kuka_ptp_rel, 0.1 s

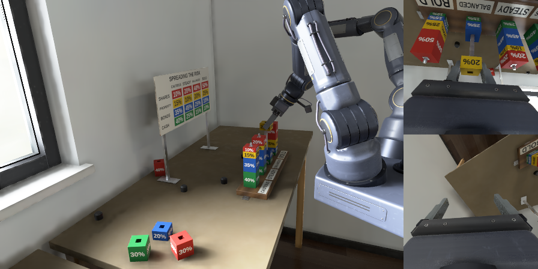R joints 10 30 10 61 -24 79 -8, 578 -330 325, 17 2 -98, -11 99 0, 110. L joints -34 33 2 115 -70 53 116, 455 82 189, 50 29 -82, -50 86 0, 44. Torso joints 535. Base. Camera -318 910 493, 80 -52 -29, -56 -83 -6

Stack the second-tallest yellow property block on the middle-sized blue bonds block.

R: PTP_REL {A1 0.01, A2 -0.09, A3 0.00, A4 0.10, A5 0.01, A6 -0.03, A7 0.01}
L: PTP_REL {A1 -0.05, A2 -0.05, A3 0.00, A4 0.06, A5 0.00, A6 0.02, A7 0.04}
L: GRIP(33.0)
